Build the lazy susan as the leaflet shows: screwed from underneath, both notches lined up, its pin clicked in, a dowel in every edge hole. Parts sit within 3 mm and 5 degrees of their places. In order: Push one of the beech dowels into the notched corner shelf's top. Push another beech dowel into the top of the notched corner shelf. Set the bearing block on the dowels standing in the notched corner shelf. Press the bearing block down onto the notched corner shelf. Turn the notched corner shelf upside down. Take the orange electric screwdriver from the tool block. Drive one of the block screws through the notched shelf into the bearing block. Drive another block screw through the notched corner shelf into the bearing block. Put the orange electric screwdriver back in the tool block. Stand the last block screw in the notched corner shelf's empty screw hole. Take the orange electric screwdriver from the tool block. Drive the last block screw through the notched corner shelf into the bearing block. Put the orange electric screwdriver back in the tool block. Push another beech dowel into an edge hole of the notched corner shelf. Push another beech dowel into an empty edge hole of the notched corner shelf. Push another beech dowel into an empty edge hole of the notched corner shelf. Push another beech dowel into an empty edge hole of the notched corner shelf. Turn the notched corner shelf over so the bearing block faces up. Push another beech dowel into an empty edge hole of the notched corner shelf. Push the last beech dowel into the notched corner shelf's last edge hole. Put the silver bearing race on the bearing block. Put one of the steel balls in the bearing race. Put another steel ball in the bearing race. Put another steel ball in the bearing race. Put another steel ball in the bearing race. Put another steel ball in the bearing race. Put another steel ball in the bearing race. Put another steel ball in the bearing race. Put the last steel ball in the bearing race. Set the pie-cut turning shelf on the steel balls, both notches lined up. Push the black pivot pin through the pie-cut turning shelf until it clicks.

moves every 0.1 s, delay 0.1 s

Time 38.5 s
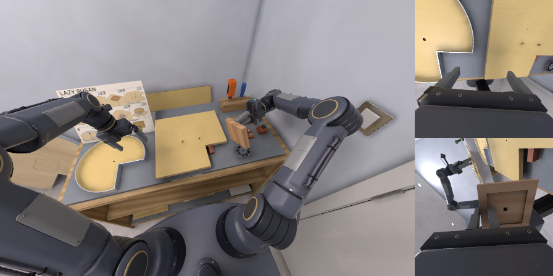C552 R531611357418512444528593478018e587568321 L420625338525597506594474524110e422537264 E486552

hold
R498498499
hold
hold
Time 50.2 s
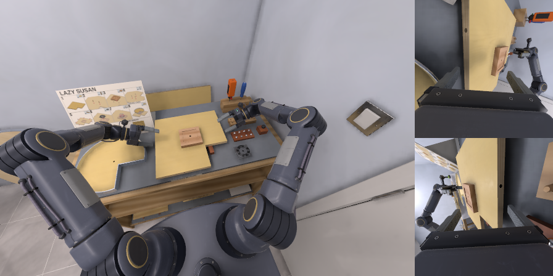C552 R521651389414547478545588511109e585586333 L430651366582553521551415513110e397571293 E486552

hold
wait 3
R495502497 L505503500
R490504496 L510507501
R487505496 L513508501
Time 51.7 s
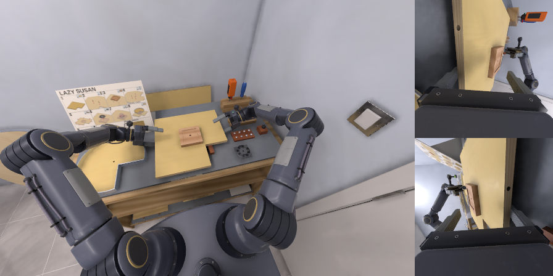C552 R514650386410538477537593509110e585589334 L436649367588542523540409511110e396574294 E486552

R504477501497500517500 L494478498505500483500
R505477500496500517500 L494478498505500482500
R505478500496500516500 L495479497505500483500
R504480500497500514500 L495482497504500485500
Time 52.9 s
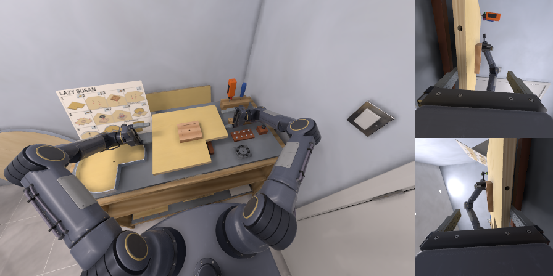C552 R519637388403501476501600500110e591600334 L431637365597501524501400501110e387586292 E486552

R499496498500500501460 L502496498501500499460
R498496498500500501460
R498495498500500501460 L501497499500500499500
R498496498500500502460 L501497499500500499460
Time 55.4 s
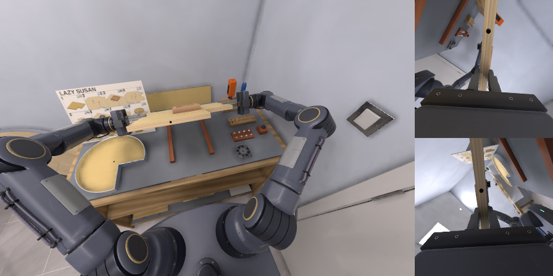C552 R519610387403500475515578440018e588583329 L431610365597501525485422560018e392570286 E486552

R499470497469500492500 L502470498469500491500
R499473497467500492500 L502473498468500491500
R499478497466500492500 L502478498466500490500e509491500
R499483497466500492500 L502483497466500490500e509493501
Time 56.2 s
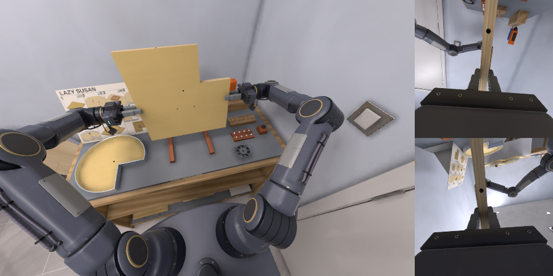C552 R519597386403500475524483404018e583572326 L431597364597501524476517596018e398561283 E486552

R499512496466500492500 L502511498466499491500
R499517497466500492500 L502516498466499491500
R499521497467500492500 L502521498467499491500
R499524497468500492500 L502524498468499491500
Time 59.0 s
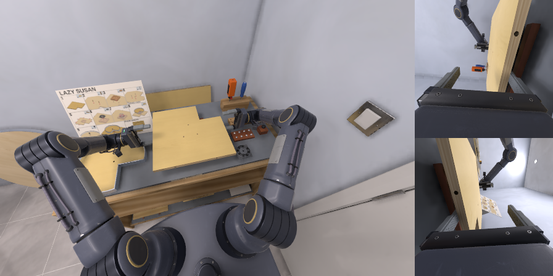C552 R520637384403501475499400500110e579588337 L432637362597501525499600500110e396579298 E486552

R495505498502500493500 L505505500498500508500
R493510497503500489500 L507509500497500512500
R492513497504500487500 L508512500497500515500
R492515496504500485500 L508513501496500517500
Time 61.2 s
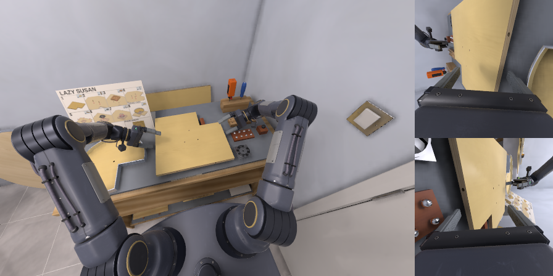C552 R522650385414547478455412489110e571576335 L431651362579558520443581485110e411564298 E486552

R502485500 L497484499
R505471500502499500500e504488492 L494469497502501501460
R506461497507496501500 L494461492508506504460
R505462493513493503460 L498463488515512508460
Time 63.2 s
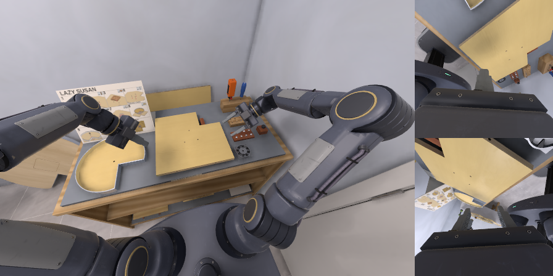C552 R524621358425564481555544429062e581548302 L438617332543590512540470587000e418536253 E486552

R523482488527475484500 L502496494504510503500
R524481489524475483500
R523482489521475484500
R521483490518475485500
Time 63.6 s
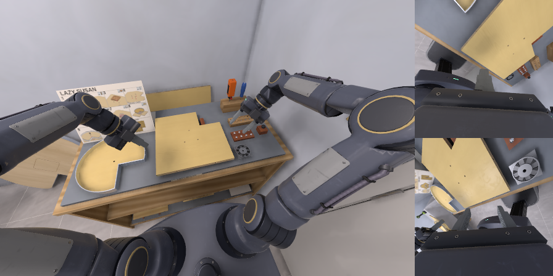C552 R534613354449585487585546474062e577540289 L439615330541591511552467579000e418535250 E486552

R516486492513480488500
R512490494509486491500
R507495496504492495500
R502498498
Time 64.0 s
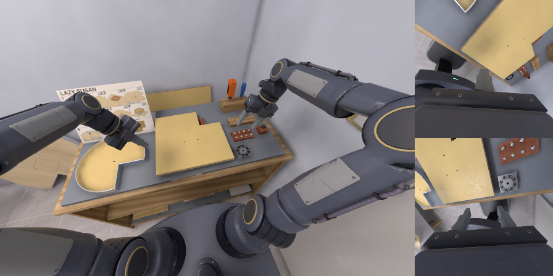C552 R541608351467594492594534506062e574537280 L439615330541591511552467579000e418535250 E486552

hold
hold
B500500501
B500498509
B500496523
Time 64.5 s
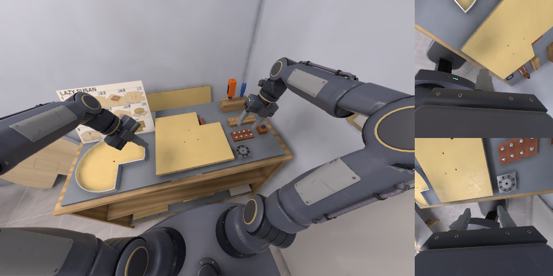C552 R541608351467594492594533506062e574537280 L439615330541591511551467579000e418535250 E486552

B500493539
B500490552
B500487563
B499487568
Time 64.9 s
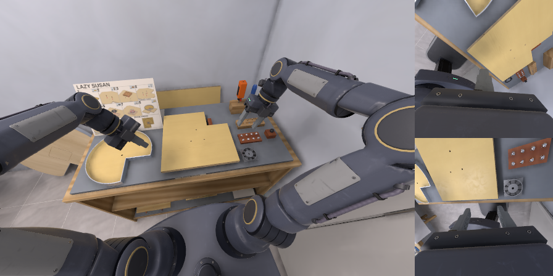C552 R541608351467594492594533506062e574537280 L439615330541591511551467579000e418535250 E486552

B499487571
B500487568
B500488560
L500500500 B500490550
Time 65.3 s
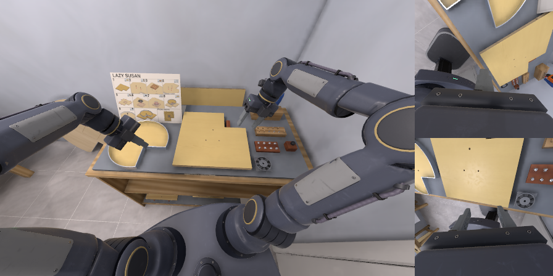C552 R541608351467594492594533506062e574537281 L439615330541591511551467579000e418535250 E486552

B500493537
B500496521
hold
B500500502
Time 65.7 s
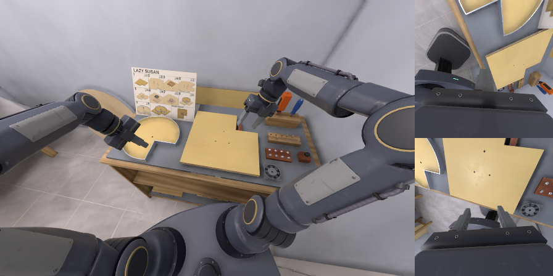C552 R541608351467594491594533506062e574537280 L438615330541591511551467579000e418535250 E486552

B500500502
B500499504
B500499505
B500499507
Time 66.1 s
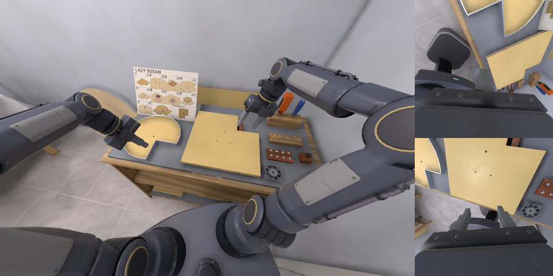C552 R541608351467594492594533506062e574537280 L438615330541591511551467579000e418535250 E486552

B500498509
B500498510
B500498511
B500498512
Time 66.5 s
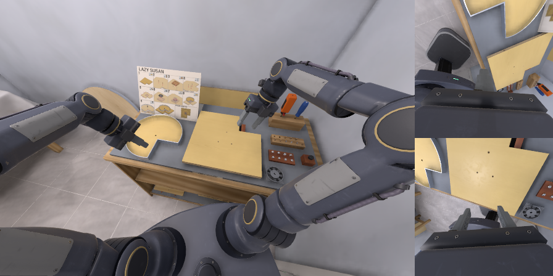C552 R541608351467594492594533506062e574537280 L438615330541591511551467579000e418535250 E486552

B500497514
B499497515
B499497516
B500497516
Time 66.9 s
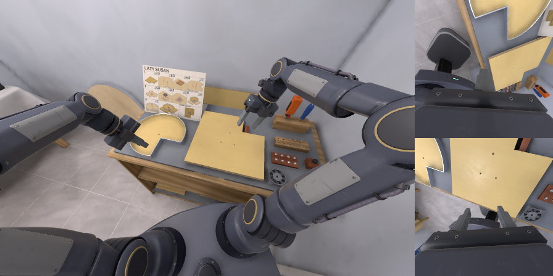C552 R541608351467594492594533506062e574537280 L438616330541591511551467579000e418535250 E486552

B500497517
B500497517
B500496517
B500496517
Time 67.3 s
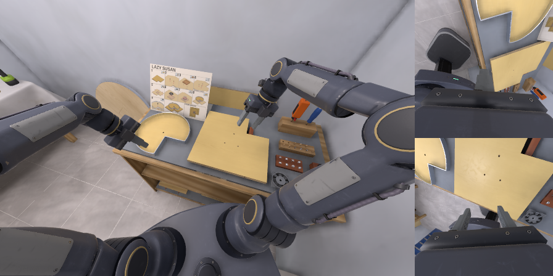C552 R541608351467594492594533506062e574537280 L438616330541591511551467579000e418535250 E486552

B500497518
B500497518
B500497517
B500497517
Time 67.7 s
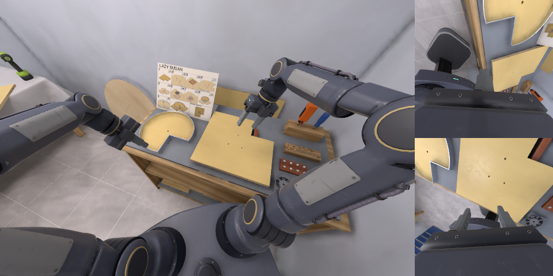C552 R541608351467594492594533506062e574537280 L438615330541591511551467579000e418535250 E486552

B499497517
B499496516
B500497515
B500497515
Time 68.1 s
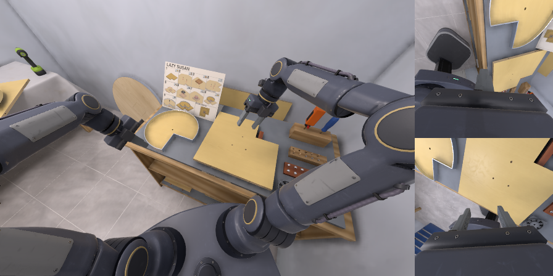C552 R541608351467594492594533506062e574537280 L438615330541591511551467579000e418535250 E486552

B500498514
B500498513
B500498511
B500498510
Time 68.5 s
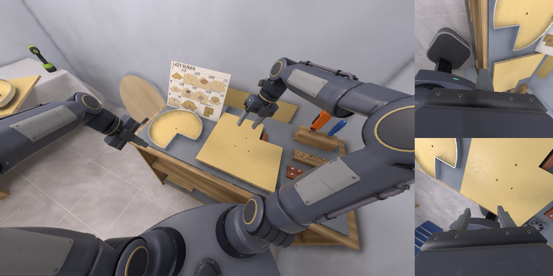C552 R541608351467594492594533506062e574537280 L438615330541591511551467579000e418535250 E486552

B500498509
B500498507
B500499506
B500499504
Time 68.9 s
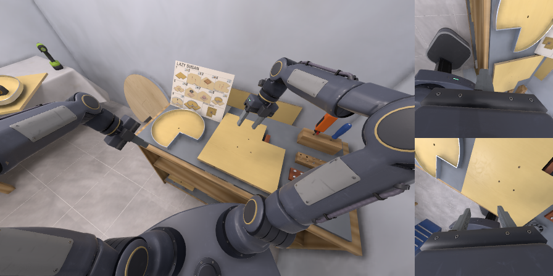C552 R541608351467594492594533506062e574537280 L438615330541591511551467579000e418535250 E486552

B500499503
hold
hold
hold
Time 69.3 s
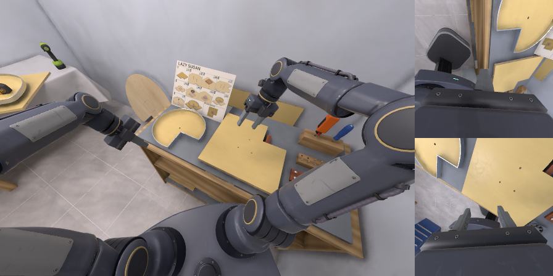C552 R541608351467594492594533506062e574537280 L438615330541591511551467579000e418535250 E486552

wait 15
R500498499 L500498499
R500492499e500493500 L500492499e500493500
R500483499e500484500 L500484499e500484500
R500478499e500479500 L500478499e500479500
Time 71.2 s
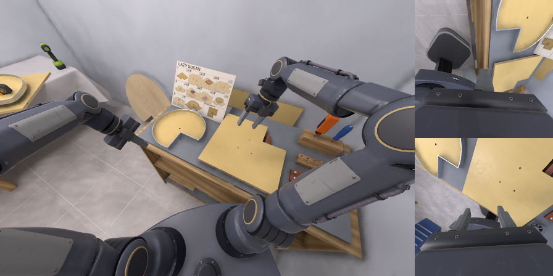C552 R541608351467594492594533506062e574538280 L438615330541591511551467579000e418536250 E486552

R500476499e500478500 L500476499e500478500
R500480498e500479501 L500479499e500479501
R500486498e501484501 L500486499e500484502
R500495499e501493501
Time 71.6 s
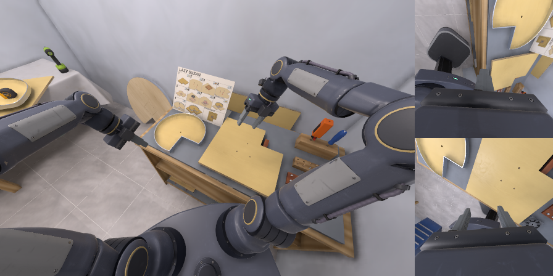C552 R541608351467594492594533506062e574538280 L438615330541591511551467579000e418536250 E486552

hold
hold
hold
R514500501502496499500
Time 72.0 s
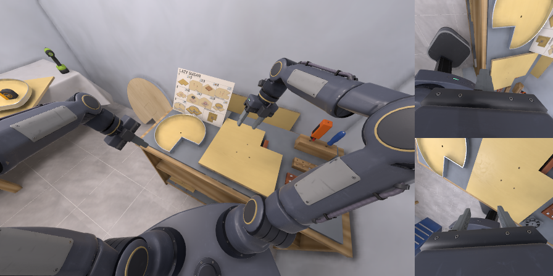C552 R541608351467594492594533506062e574537280 L438616330541591511551467579000e418535250 E486552

R531502505503492498500
R547504508504489497500
R557505510506486496500
R564506511506484496500
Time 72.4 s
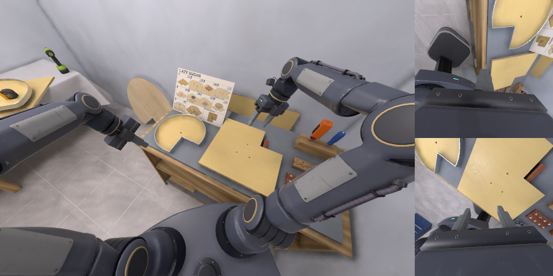C552 R556610354471596492593530520062e575537281 L438615330541591511551467579000e418535250 E486552

R564506511506484495500
R566507512506483495500
R565506512505483495500
R566506512505483494500
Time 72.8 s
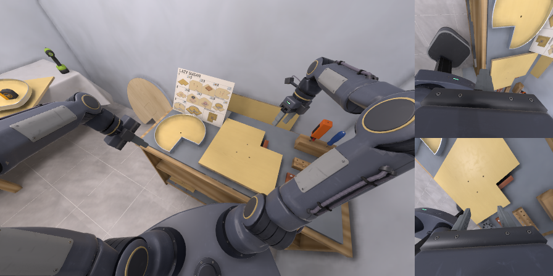C552 R584613359479598495587521545062e579540286 L438615330541591511551467579000e418535250 E486552

R565506512505484494500
R566506512504483494500
R565505512504483494500
R566506512504483494500
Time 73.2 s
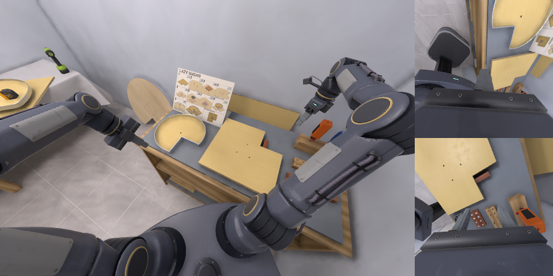C552 R612615365488599496574512566062e585547295 L438615330541591511551467579000e418535250 E486552

R565506513504483494500
R562507512503483494500
R558508511502484494500
R543507509502488496500
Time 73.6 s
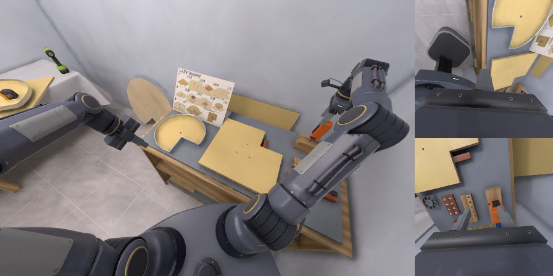C552 R640619370496600499556503583062e595561306 L438615330541591511551467579000e417535250 E486552

R530506506502492497500
R515503503501496498500
R504500500
hold
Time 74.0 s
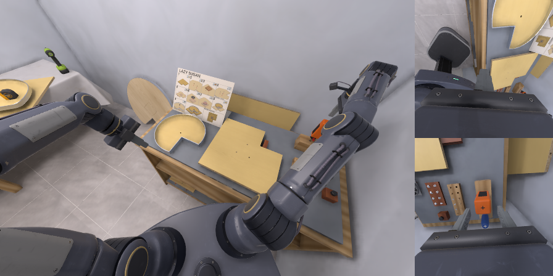C552 R651621373499600500547500588062e600576315 L438615330541591511551467579000e417535249 E486552

R499498499
hold
hold
hold
hold
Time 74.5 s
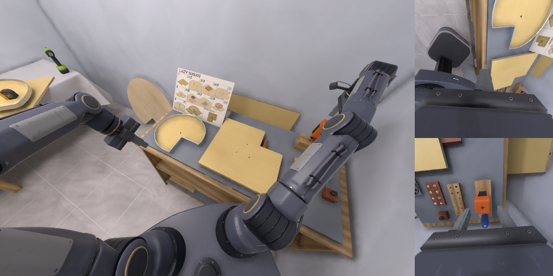C552 R651621373500600500547500588062e600577315 L438615330541591511551467579000e417535250 E486552

hold
R498498498
hold
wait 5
R499510499
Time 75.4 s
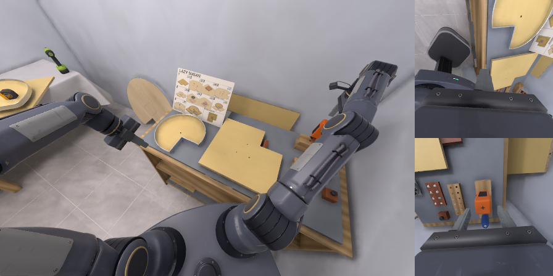C552 R651621373500600500547500588062e600576315 L438615330541591511551467579000e417535250 E486552

R498521498
R498525498
R498524498
R499523499
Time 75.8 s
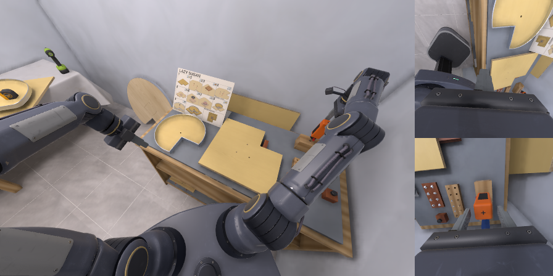C552 R650628373500600500547500588062e601574313 L438615330541591511551467579000e417535250 E486552

R499521499e505503496
R499519499
R500518498
R500517498
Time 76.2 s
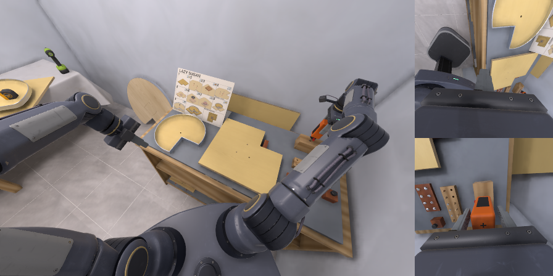C552 R650638373500600500547500588062e602575311 L438615330541591511551467579000e417535250 E486552

R499515499
R499509499
hold
hold
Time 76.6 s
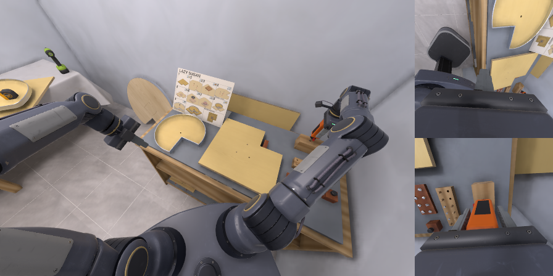C552 R650645373500600500547500588062e603576311 L438615330541591511551467579000e417535250 E486552

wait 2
R499498499500499500460
R499498499500499500460
R499499499500500499460
R499499499500500499460
